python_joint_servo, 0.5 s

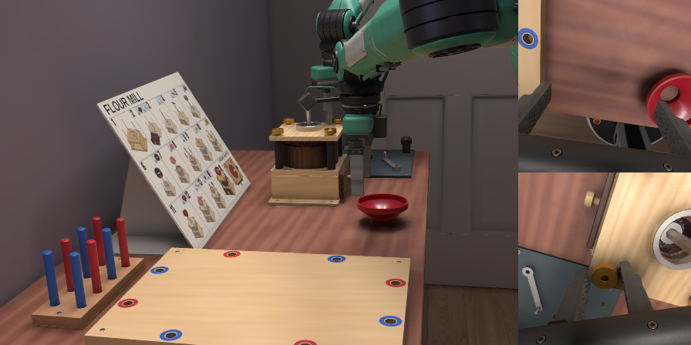R joints 113 31 -122 113 -78 64 136, 516 -120 963, 0 1 -100, 89 46 1, 33. L joints 99 59 -112 130 -96 76 -109, 428 249 925, 0 0 -100, -1 -100 0, 110. Torso joints 637. Base. Camera 317 1379 1253, 24 -93 -26, -97 -24 -6
right.servo_j([1.978, 0.537, -2.133, 1.970, -1.364, 1.122, 2.377])
right.gripper.move(0.033)
left.servo_j([1.736, 1.023, -1.960, 2.276, -1.667, 1.327, -1.905])
left.gripper.move(0.110)
torso.move(0.637)
base.move(0.000, 0.000, 0.000)

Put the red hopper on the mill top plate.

right.servo_j([2.002, 0.566, -2.092, 1.979, -1.332, 1.177, 2.170])
left.servo_j([1.673, 0.877, -1.944, 2.283, -1.716, 1.306, -1.739])
